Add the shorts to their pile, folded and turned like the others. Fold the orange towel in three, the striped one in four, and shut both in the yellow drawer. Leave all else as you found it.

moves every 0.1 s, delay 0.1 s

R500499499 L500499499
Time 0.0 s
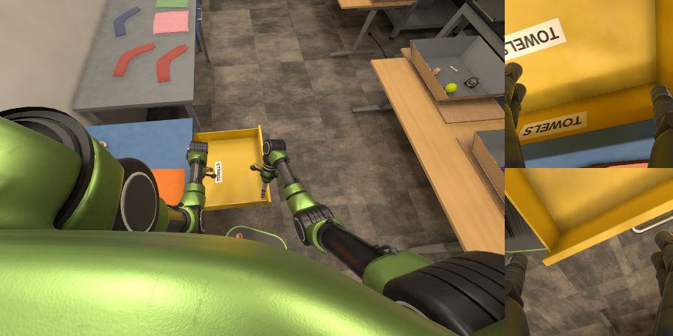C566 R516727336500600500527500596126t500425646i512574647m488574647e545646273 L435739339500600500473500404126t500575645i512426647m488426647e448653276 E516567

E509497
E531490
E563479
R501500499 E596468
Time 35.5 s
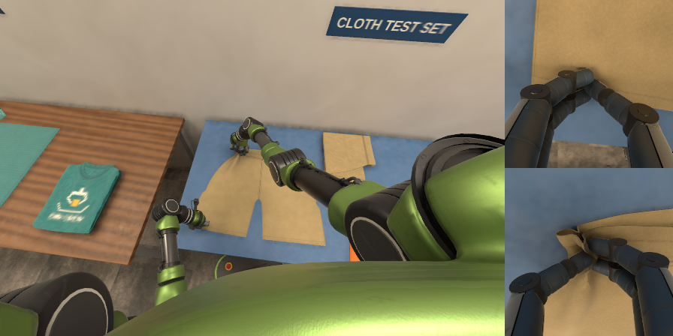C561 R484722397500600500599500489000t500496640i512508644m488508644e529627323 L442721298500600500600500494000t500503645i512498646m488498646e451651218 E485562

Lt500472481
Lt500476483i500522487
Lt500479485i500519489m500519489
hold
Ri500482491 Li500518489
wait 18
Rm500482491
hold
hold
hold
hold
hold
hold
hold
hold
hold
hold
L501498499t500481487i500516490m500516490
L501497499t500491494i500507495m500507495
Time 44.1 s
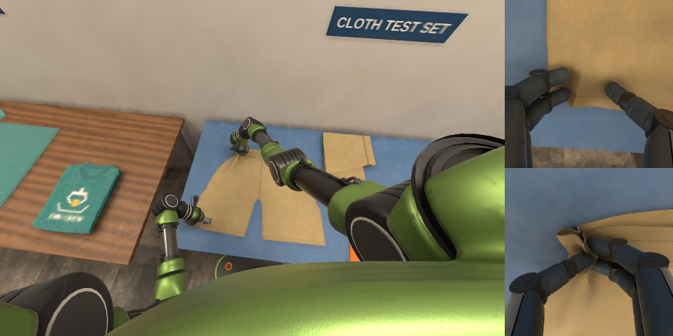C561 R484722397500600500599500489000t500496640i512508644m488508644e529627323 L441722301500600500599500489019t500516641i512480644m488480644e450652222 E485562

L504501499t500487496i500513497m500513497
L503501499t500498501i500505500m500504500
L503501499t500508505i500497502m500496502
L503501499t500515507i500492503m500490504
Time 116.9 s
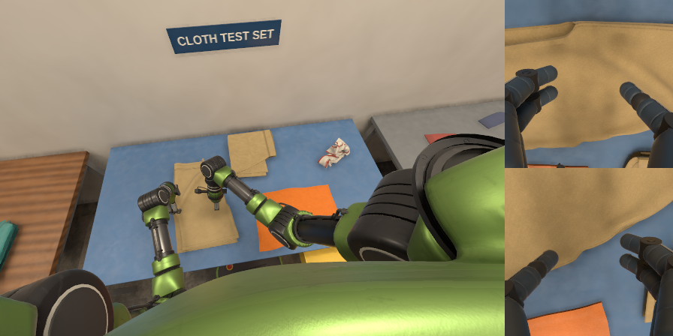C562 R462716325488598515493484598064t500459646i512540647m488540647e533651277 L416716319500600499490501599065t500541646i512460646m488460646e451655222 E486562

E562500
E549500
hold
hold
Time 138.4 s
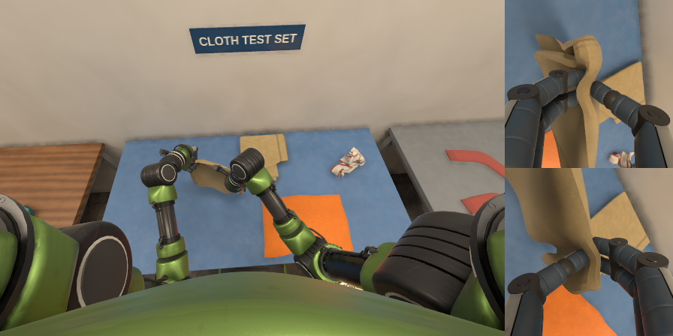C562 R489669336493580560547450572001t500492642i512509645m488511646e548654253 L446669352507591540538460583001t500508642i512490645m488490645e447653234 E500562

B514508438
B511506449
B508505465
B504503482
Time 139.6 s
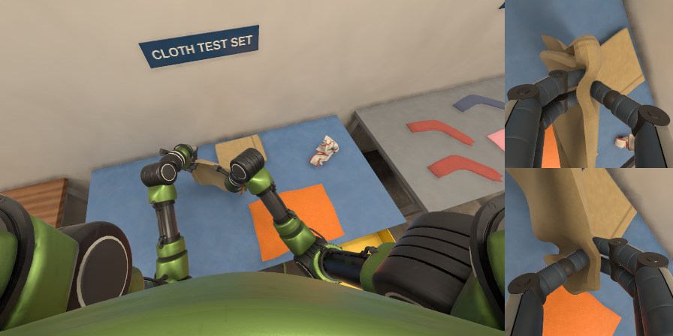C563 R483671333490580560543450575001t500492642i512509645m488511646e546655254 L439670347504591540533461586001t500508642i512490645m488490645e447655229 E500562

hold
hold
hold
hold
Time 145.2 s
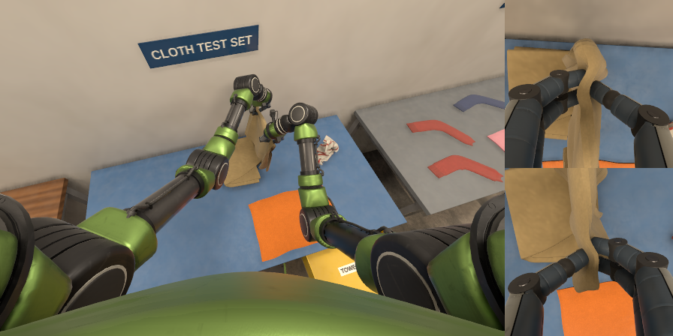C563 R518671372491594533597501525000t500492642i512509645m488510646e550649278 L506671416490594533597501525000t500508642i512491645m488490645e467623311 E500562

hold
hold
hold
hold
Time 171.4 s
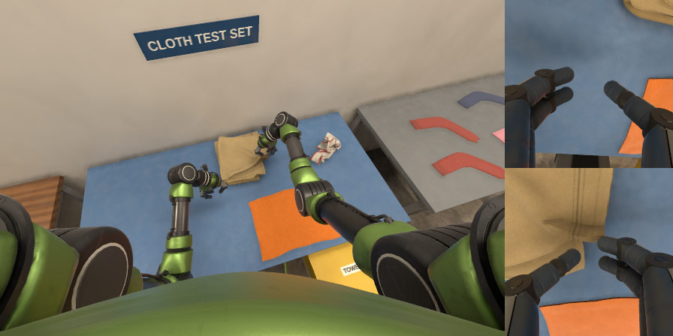C562 R518707379498600507596500527017t500483645i512517646m488517646e548642294 L459701326500600500596500527031t500524646i512477647m488477647e445655235 E500562

R505505479504500501500t500506498i500495499m500495499
R505506483504500501500t500499501i500500501m500500501
R504508487504500501500t500505499i500496499m500496499
R503512490503500501500t500497502i500502501m500501501
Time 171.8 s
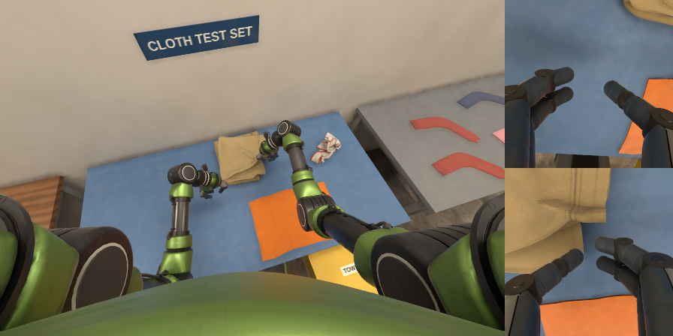C562 R520710373497599512596500527012t500485644i512514646m488515646e550647286 L459701326500600500596500527031t500524646i512477647m488477647e445655235 E500562

R502516492
R502520494m500502501
R501522495
R501523496
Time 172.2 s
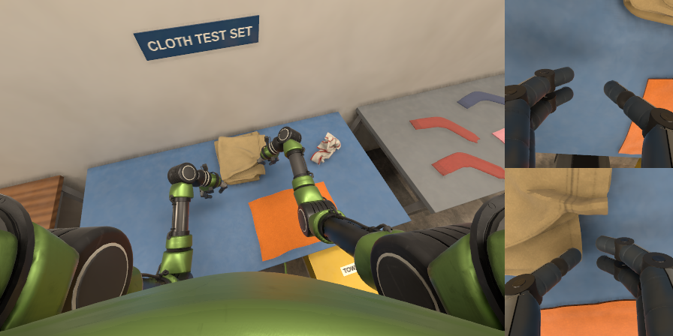C562 R520716371496599513596500527015t500483646i512516647m488515647e550648284 L459701326500600500596500527031t500524646i512477647m488477647e445655235 E500562

R500520498
R500513501
R499506503
R499502505
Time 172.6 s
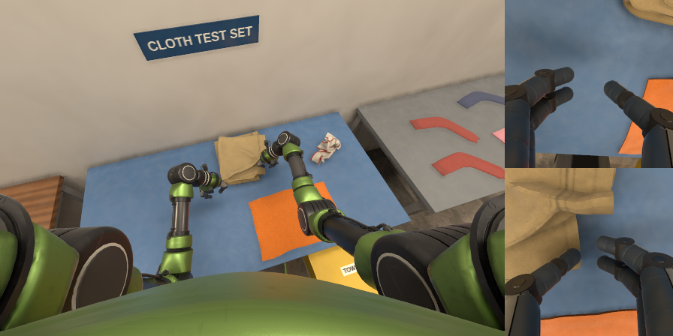C562 R520721371496599513596500527015t500483646i512516647m488515647e550647285 L459701326500600501596500527031t500524646i512477647m488477647e445655235 E500562

R498500506
R498500507
R497499509
R497499510
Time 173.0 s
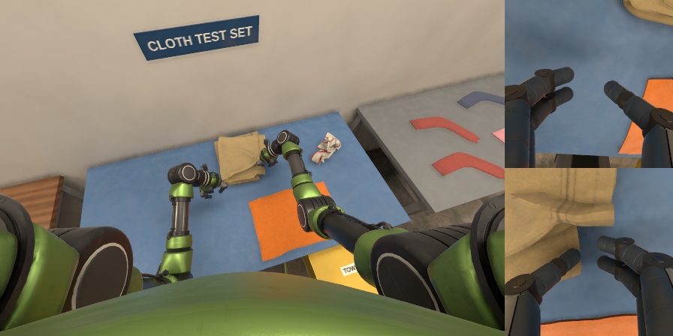C562 R520721374496599513596500527015t500483646i512516647m488515647e549646288 L459701326500600500596500527031t500524646i512477647m488477647e445655235 E500562

R497499510
R497500510
R497499511
R497499510
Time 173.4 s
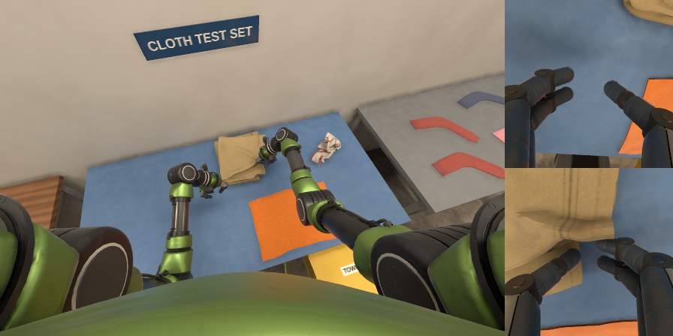C562 R519721377496599513596500527016t500483646i512516647m488515647e549643292 L459701326500600500596500527031t500524646i512477647m488477647e445655235 E500562

R497499510
R497499510
R497499510
R497499509
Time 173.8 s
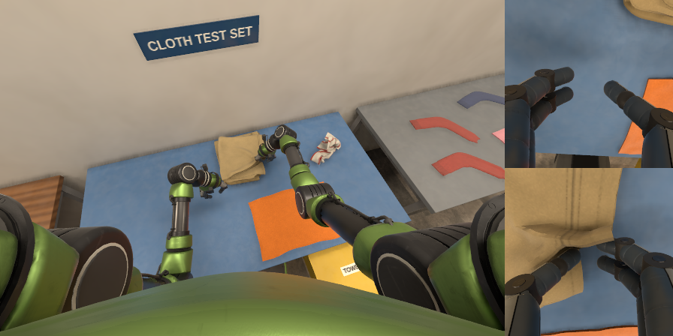C562 R518721381496599513596500527016t500483646i512516647m488515647e548640296 L459701326500600501596500527031t500524646i512477647m488477647e445655235 E500562

R497500508
R497499507
R498500505
R499499504
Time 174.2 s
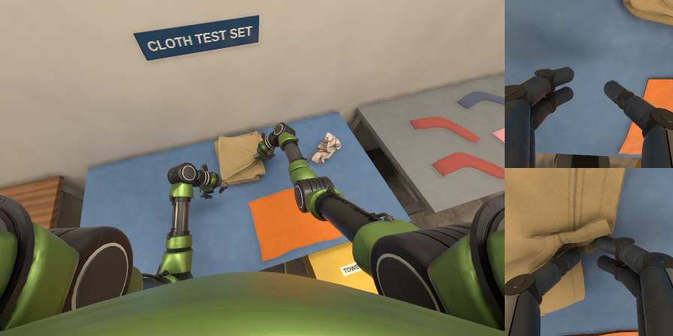C562 R517721384496599513596500527016t500483646i512516647m488515647e547638300 L459701326500600500596500527031t500524646i512477647m488477647e445655235 E500562

hold
hold
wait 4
R500500500t500500499
hold
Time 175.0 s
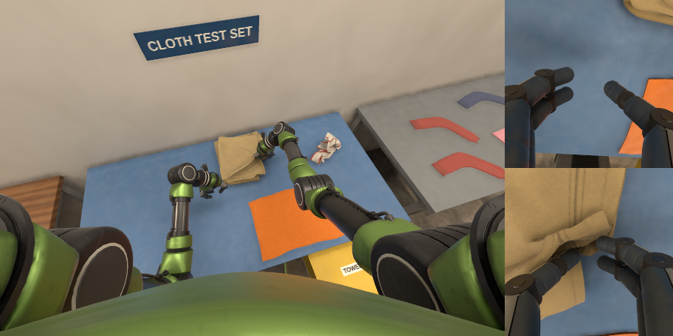C562 R517722385496599513596500527016t500483646i512516647m488515647e547637301 L459701326500600500596500527031t500524646i512477647m488477647e445655235 E500562

Ri500500499
hold
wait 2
R502499494m500499499
R503498488t500504499i500497500m500495499
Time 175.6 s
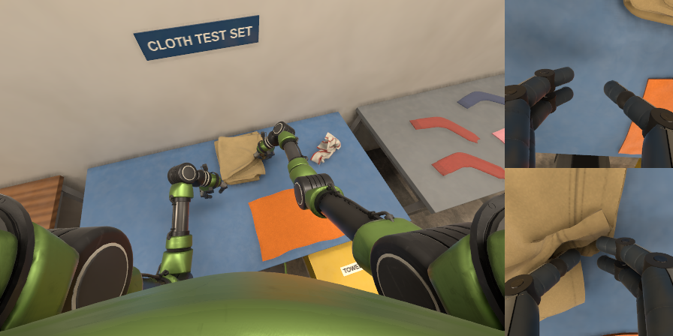C562 R517722385496599513596500527016t500483645i512516646m488515647e547637301 L459701326500600500596500527031t500524646i512477647m488477647e445655235 E500562

R505498483t500509497i500494498m500492497
R505497481t500511496i500492498m500491497
R505497483t500507497i500494498m500494498
R504495486t500493503i500505502m500507502
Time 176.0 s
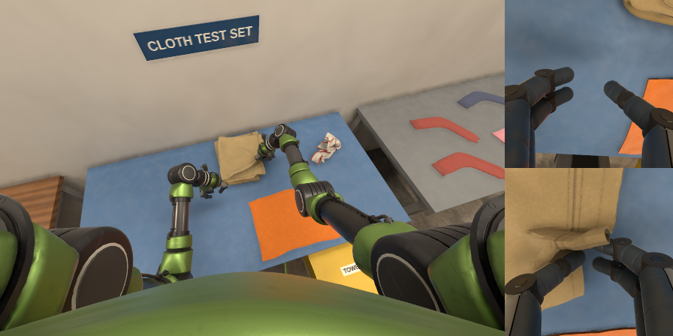C562 R518721380496599513596500527000t500491642i512510644m488508644e548642294 L459701326500600500596500527031t500524646i512477647m488477647e445655235 E500562

R503491492
R502486495
R501478498
R500474498
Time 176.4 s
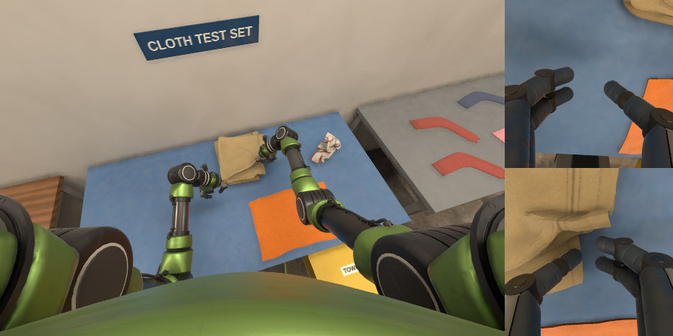C562 R519718378496599513596500527014t500484645i512515646m488515646e549644291 L459701326500600500596500527031t500524646i512477647m488477647e445655235 E500562

R500475499
R500480500501500500500
R499486503502500501500
R498492507503500501500
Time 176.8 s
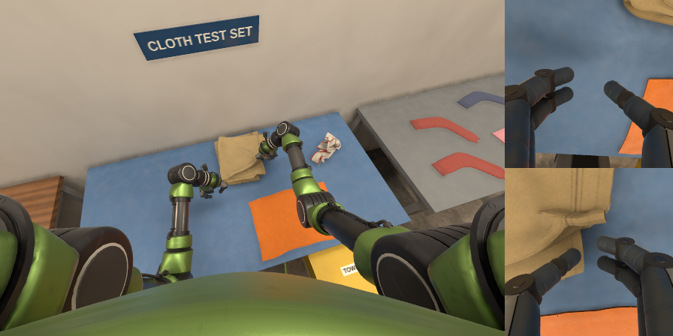C562 R519711377496599514596500527015t500483646i512516646m488516646e549645289 L459701326500600500596500527031t500524646i512477647m488477647e445655235 E500562

R497495513504500501500
R495497519505500501500
R494497523505500501500
R493498525505500502500
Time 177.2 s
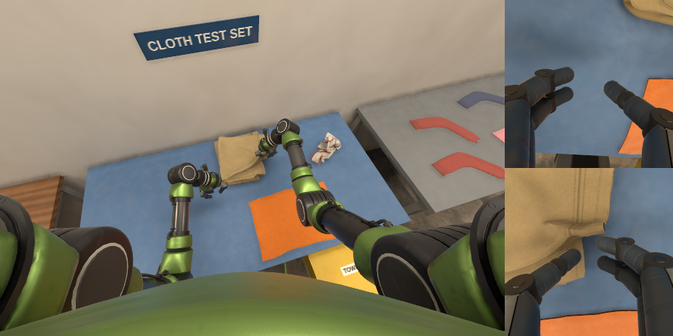C562 R518709382495598518596500527016t500483646i512516646m488516646e549643292 L459701326500600500596500527031t500524646i512477647m488477647e445655235 E500562

R493497526505500502500
R493498526505500502500
R494498524505500501500
R494499520505500501500
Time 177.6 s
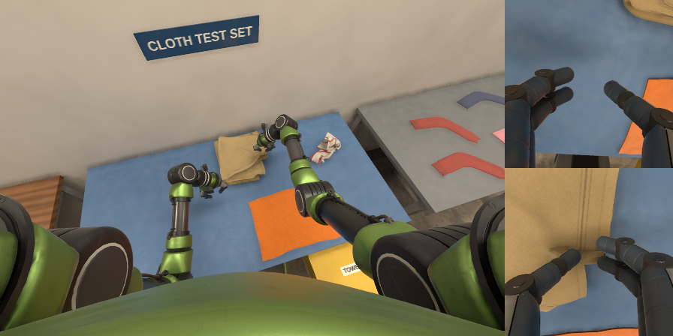C562 R515709391493597523596500527016t500483646i512516646m488516646e547639299 L459701326500600500596500527031t500524646i512477647m488477647e445655235 E500562

R495501516505500501500
R496504513505500501500
R497507512505500501500
R497510511505500502500
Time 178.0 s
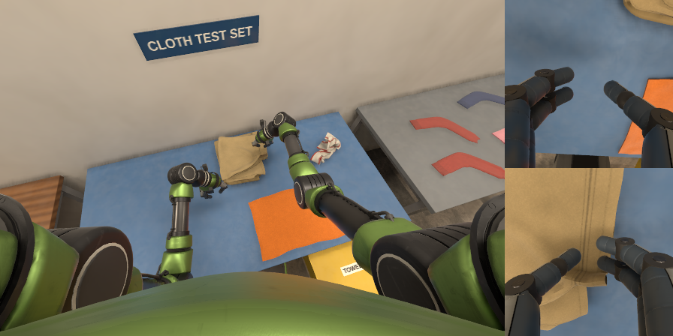C562 R514710397492596528596500527016t500483646i512516646m488516646e547636303 L459701326500600500596500527031t500524646i512477647m488477647e445655235 E500562

R497513509504500502500
R498515508504500501500
R498515507504500501500
R498516505
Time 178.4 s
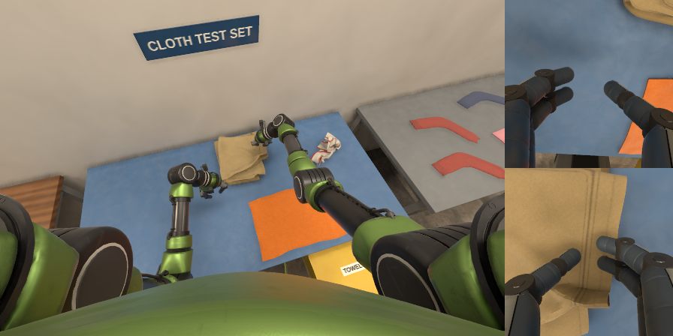C562 R513714401491594533596500527016t500483646i512516646m488516646e546633306 L459701326500600500596500527031t500524646i512477647m488477647e445655235 E500562

R499514504503500501500
R499513502503500501500
hold
R500504500
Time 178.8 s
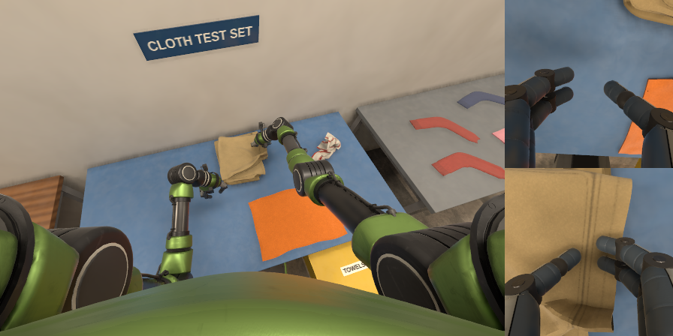C562 R512719402490593536596500527016t500483646i512516646m488516646e546629310 L459701326500600500596500527031t500524646i512477647m488477647e445655235 E500562

hold
hold
hold
hold
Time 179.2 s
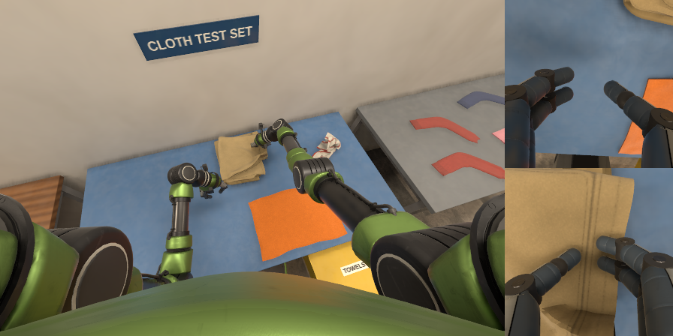C562 R512720403490593536596500527016t500483646i512516646m488516646e546629311 L459701326500600500596500527031t500524646i512477647m488477647e445655235 E500562

hold
hold
R501498498
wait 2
R500498498
hold
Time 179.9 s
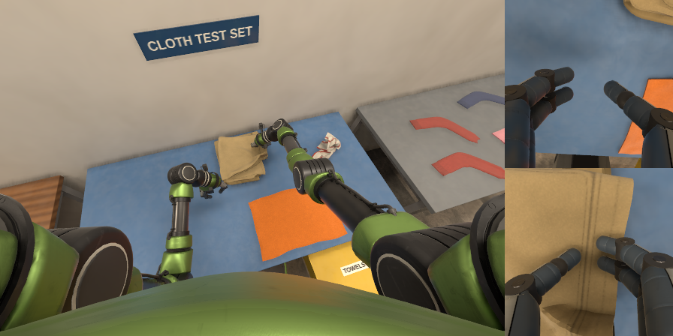C562 R512720403490593536596500527016t500483646i512516646m488516646e546629310 L459701326500600500596500527031t500524646i512477647m488477647e445655235 E500562

hold
hold
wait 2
R500500499
hold
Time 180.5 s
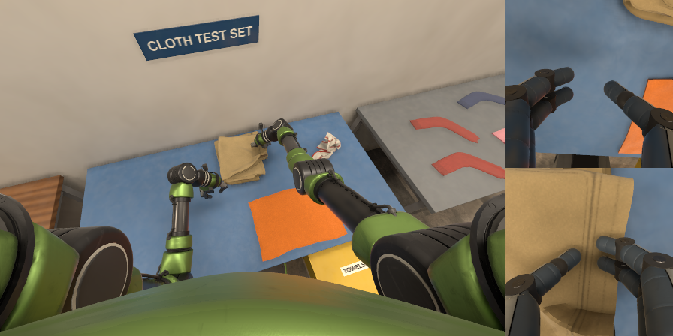C562 R512720402490593536596500527016t500483646i512516646m488516646e546629310 L459701326500600500596500527031t500524646i512477647m488477647e445655235 E500562

R500500499
R500500499
hold
R500500499
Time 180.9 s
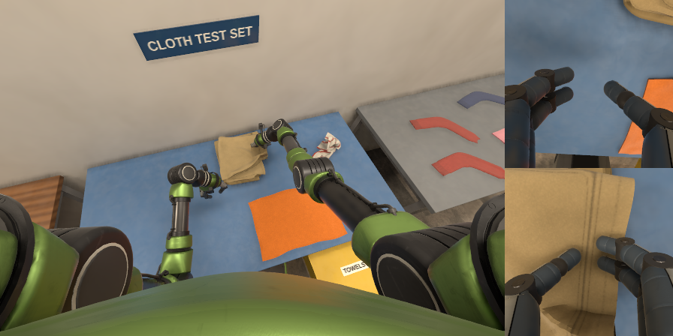C562 R512720403490593536596500527016t500483646i512516646m488516646e546628311 L459701326500600500596500527031t500524646i512477647m488477647e445655235 E500562

R501500499
R501501499
hold
R500501499
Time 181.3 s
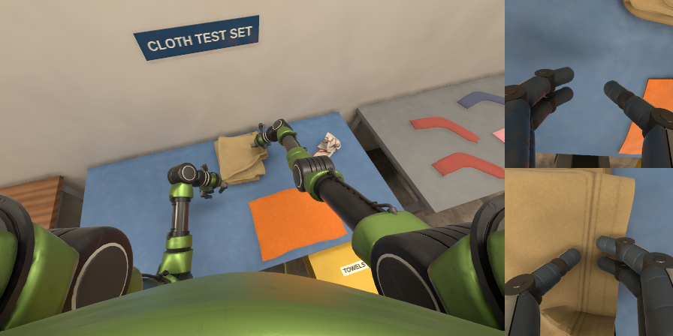C562 R512721403490593536596500526016t500483646i512516646m488516646e545627312 L459701326500600500596500527031t500524646i512477647m488477647e445655235 E500562

hold
hold
hold
hold
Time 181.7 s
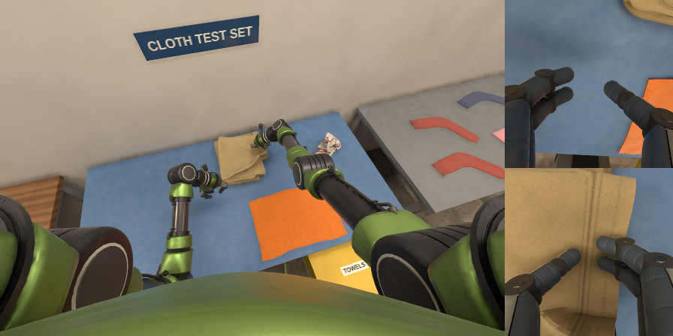C562 R512721403490593536596500527016t500483646i512516646m488516646e545626313 L459701326500600500596500527031t500524646i512477647m488477647e445655235 E500562

hold
R501499498501500500500
R501500498502500500500m500501501
R501501498503500500500
hold
R500501498503500501500
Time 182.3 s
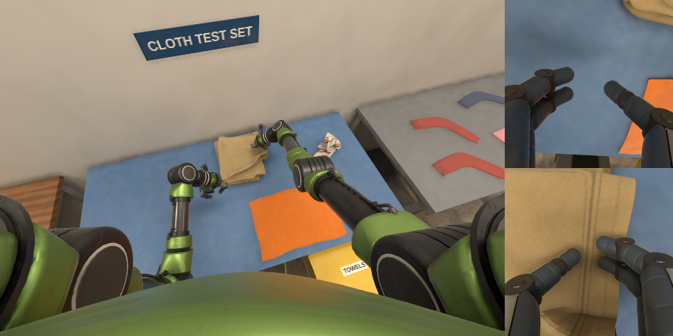C562 R512721403490592538596500527016t500483646i512516646m488516647e546628311 L459701326500600500596500527031t500524646i512477647m488477647e445655235 E500562

hold
R500501498502500501500
hold
R500500499501500500500
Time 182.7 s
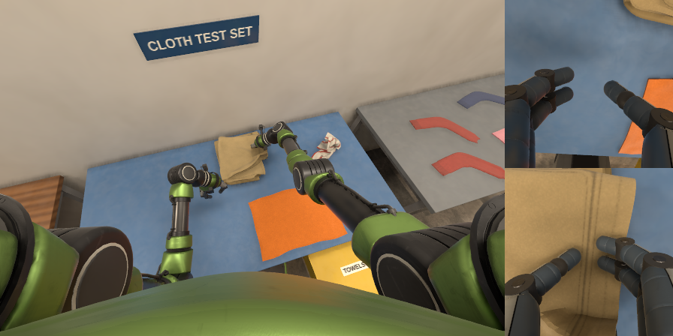C562 R512722403489591540596500527016t500483646i512516646m488516647e546629310 L459701326500600501596500527031t500524646i512477647m488477647e445655235 E500562

hold
Rm500501500
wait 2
R500499499501500501500
R499499500502500501500
R499500501503500501500
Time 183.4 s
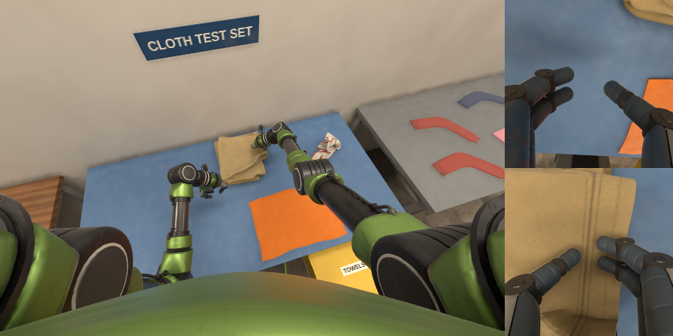C562 R512722403489591541596500526016t500483646i512516646m488516646e546630310 L459701326500600500596500527031t500524646i512477647m488477647e445655235 E500562

R498500502504500501500
R498500503505500501500
R497500504505500502500
R497499504505500502500
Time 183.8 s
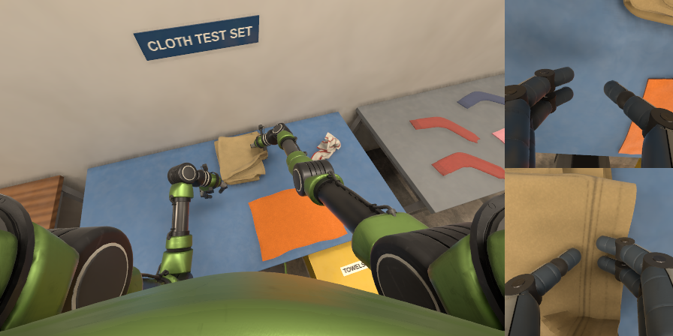C562 R511722405488589545596499526016t500483646i512516646m488516646e546630309 L459701326500600501596500527031t500524646i512477647m488477647e445655235 E500562

R497499505506500502500
R498500505506500502500
R497500505506500502500
R498499505506500502500
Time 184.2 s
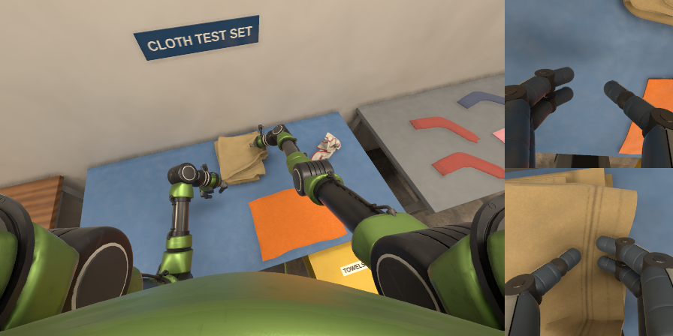C562 R510722407486585550596500526016t500483646i512516646m488516646e545630310 L459701326500600500596500527031t500524646i512477647m488477647e445655235 E500562

R497499504505500502500
R497499504505500502500
R497499504505500501500
R498499503504500501500m500502501
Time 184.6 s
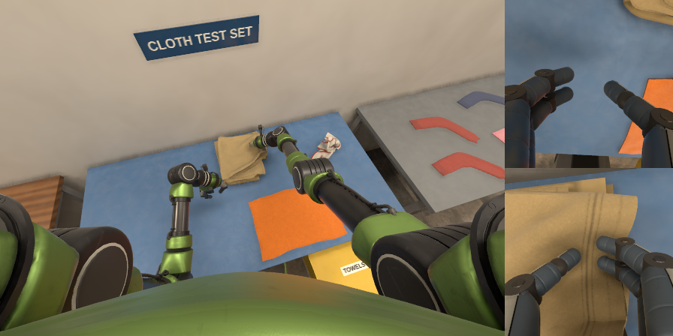C562 R509722409485582555596500526016t500483646i512516646m488516646e545628311 L459701326500600501596500527031t500524646i512477647m488477647e445655235 E500562

R499499502504500501500
R499499501
R500499500
Rm500502502
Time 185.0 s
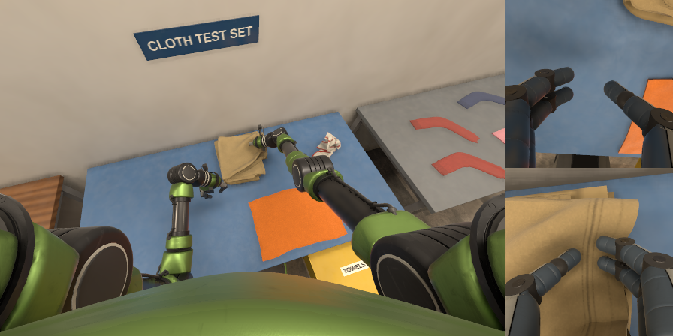C562 R509722410484580558596500526016t500483646i512516646m488516646e545627312 L459701326500600501596500527031t500524646i512477647m488477647e445655235 E500562

hold
hold
R500493499498499500500t500499500i500501500m500503501
R500487499497499499500t500498500i500502500m500504501
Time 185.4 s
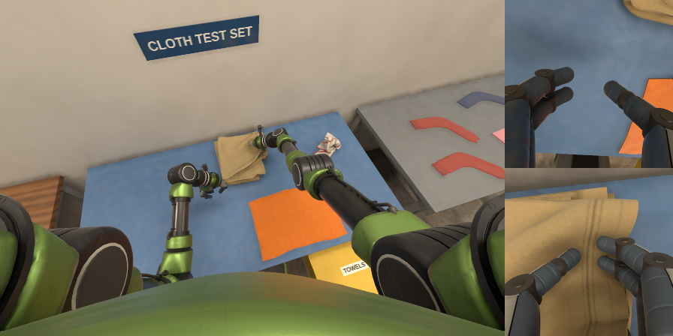C562 R509722410484580558596500526016t500483646i512516647m488516647e545627313 L459701326500600501596500527031t500524646i512477647m488477647e445655235 E500562

R500480498495499499500m500504501
R501476497493500498500t500498500i500502500m500504500
R502474496492500498500m500501499
R503474494492500497500t500498500i500502500
